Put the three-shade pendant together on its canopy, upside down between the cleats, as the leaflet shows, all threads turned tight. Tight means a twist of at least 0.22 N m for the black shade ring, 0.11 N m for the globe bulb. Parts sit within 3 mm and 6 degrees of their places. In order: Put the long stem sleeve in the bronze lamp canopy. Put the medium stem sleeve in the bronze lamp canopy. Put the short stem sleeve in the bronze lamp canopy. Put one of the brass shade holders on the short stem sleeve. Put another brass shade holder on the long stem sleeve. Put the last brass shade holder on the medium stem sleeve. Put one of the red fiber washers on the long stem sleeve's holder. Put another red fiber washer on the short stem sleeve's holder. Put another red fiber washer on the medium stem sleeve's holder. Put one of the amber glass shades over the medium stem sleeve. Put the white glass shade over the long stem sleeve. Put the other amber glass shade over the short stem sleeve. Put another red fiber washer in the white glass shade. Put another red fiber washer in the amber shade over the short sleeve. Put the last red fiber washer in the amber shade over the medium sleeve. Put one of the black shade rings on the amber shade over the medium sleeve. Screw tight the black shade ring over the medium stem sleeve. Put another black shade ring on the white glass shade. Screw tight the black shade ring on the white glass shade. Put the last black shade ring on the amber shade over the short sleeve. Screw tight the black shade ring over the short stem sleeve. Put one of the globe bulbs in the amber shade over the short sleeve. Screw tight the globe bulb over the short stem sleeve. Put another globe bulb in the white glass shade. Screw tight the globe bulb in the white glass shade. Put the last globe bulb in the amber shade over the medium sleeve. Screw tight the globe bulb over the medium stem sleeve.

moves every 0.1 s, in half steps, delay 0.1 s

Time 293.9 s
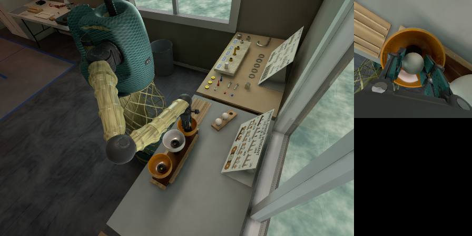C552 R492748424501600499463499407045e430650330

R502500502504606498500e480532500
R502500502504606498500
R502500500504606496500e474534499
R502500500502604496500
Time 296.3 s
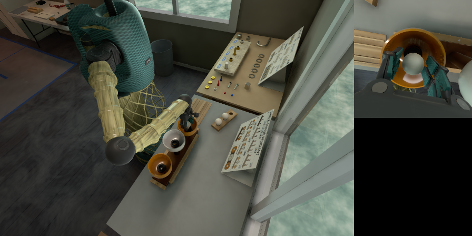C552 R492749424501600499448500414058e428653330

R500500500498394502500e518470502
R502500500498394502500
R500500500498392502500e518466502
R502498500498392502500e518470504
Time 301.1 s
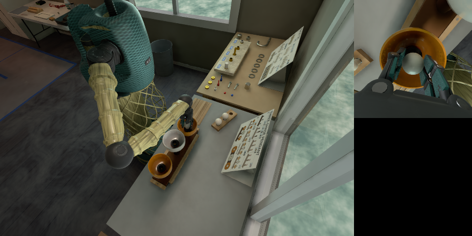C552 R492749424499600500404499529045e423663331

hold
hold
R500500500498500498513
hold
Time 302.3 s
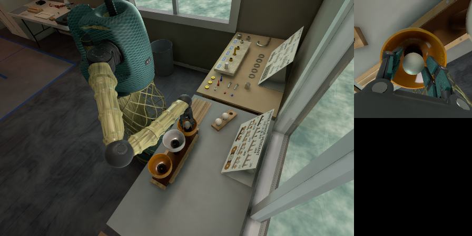C552 R492749424501600499404501474058e424660330

R500500502498390502500e518470500
R502498500498392502500
R500498500498392502500e518466500
R500498500498390502500e516468500
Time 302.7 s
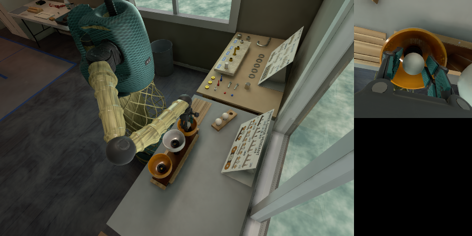C552 R492749424501600499453500412058e429653330

R500500502498392502500
R500500502498392502500e520466502
R502498500498390502500
R500498500498390502500e516466502
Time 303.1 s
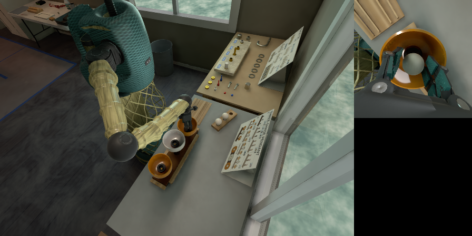C552 R492750424501600499532499405058e433646331

R500498500500392502500
R498500502498392502500e520468506
R502498502498392500500
R502500502498390502500e525460509
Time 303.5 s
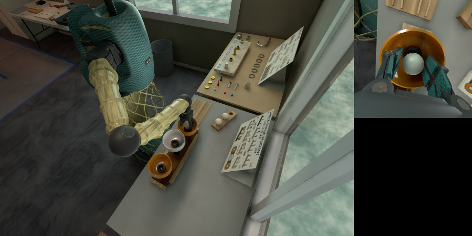C552 R492749424501600499590498457058e437638332

R502498500498390502500e523464508
R500500500498392502500
R500498500498392502500e527454513
R500500502498392502500e527460515
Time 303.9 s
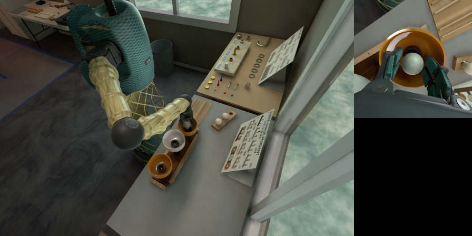C552 R492750424501600499593499537058e442630334

R500498502498392502500e525460515
R500498500498394502500
R500500500500414502500e524460517
R500500500500436502500
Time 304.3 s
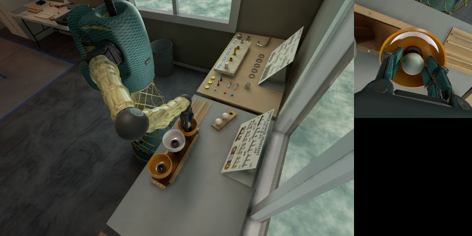C552 R492749424501600499540500592058e448621338

R500498502500464500500e507490507
R500498502500488500483
hold
hold
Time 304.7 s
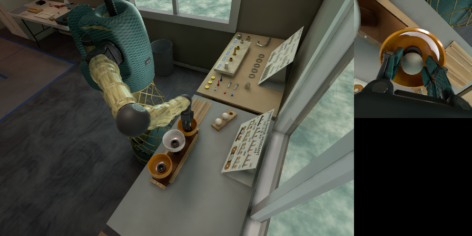C552 R492749424501600499519500598048e450617340

hold
R500500502500508500500
R500502502500544498494e489518491
R500502502500584498500e480536484
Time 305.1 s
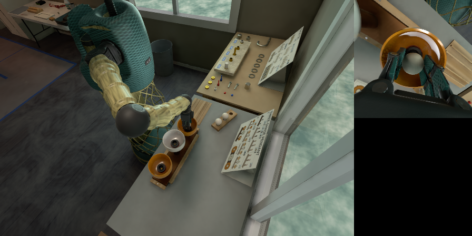C552 R492749424501600499525501597045e450617339

R500502502502604498500e472548481
R500502502502608498500e470550481
R502502502504610498500
R502502502504610496500e470542483
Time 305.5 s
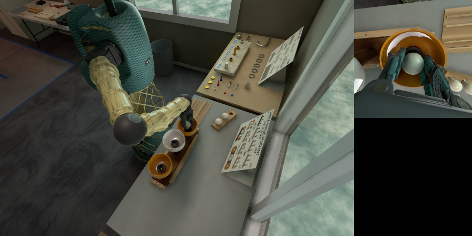C552 R492749424500600498584501554045e446625336

R502502502502608496500e468546483
R502502502502608496500
R502502502502608496500e467546485
R502502502502608496500
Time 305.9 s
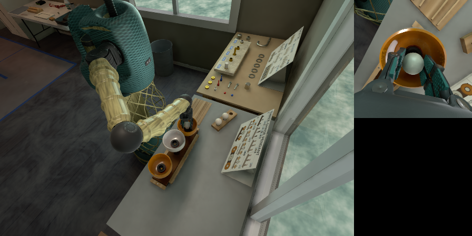C552 R492749424500600499597500477045e440634333

R500502502502608496500e473540491
R502502502500606496500e475540491
R502502502500606496500
R502502502500606496500e479536494
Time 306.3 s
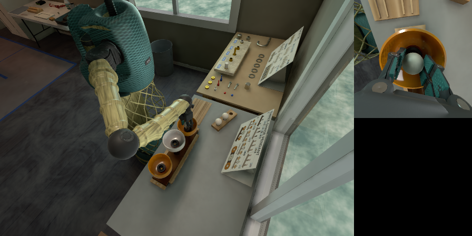C552 R492750424500600499552499414045e435642331

R502502502502608498500
R502502502502608498500e480538498
R502502502502606498500e478540498
R502502502502608498500
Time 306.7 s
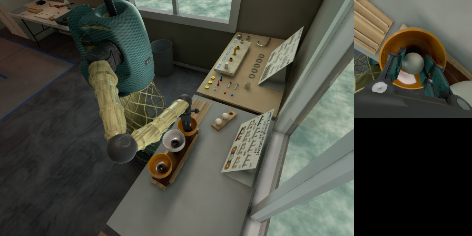C552 R492750424501600499474499403045e431649331

R500502502502606498500e478534498
R502502502504604496500
R502502502504594496500e476530498
R502500502502582496500
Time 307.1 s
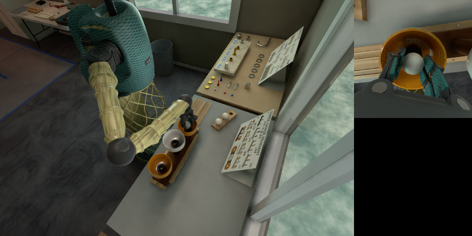C552 R492750424500600498414499448045e427656331

R502500502502560496500e482522498
R500500502502538498500
R500500502500520500500
hold
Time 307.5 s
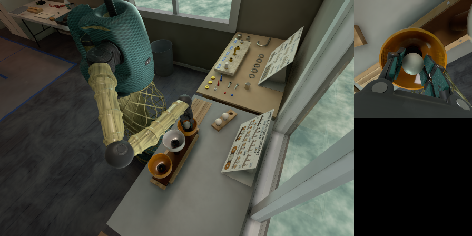C552 R492750424501600499401501483045e424661330

R500500502500504500500
hold
R500500502500502500513
hold
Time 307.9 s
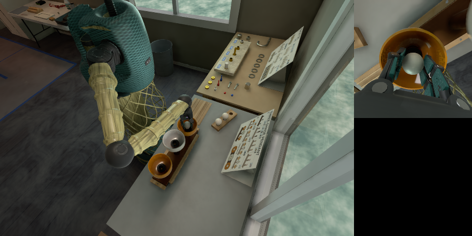C552 R492750424501600499401501484045e424661330

hold
hold
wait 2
R502500500
Re512474497
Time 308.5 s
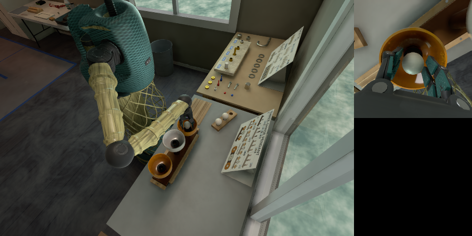C552 R492750424501600499401501485058e424661331

Re526452499
Re532440499
Re532442501
Re530446503
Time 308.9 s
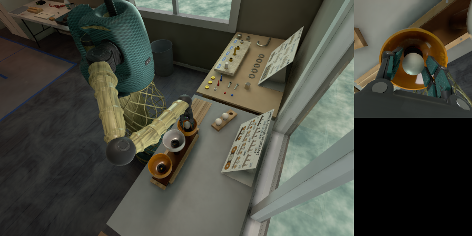C552 R492750424501600499401501485058e429653330

Re532444505
Re535438508
Re535438510
Re537440514
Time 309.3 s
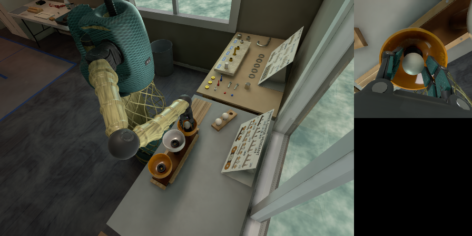C552 R492750424501600499401501485058e436641332

hold
hold
Re548424525
Re566398539
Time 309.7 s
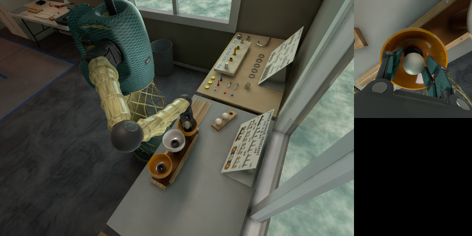C552 R492750424501600499401501485058e441633333

Re560404540
Re547432537
Re546436539
R498500500e544440541
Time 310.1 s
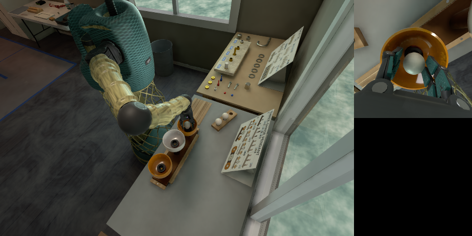C552 R492750424501600499401501485058e453615341

Re546436545
Re545440549
Re545440551
Re545446555
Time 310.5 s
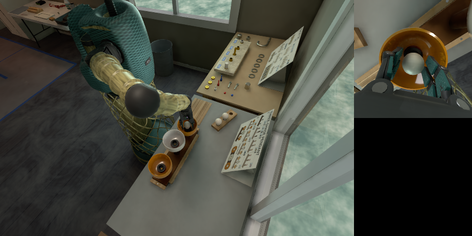C552 R492750424501600499401501485058e462602351

Re544446559
Re542450560
Re538456558
Re524472539
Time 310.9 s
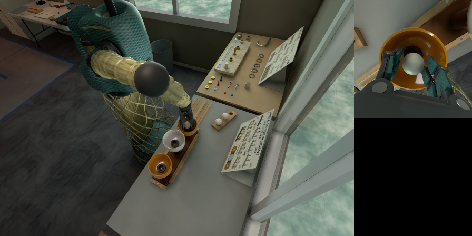C552 R492750424501600499401501485058e471591363

hold
hold
hold
hold
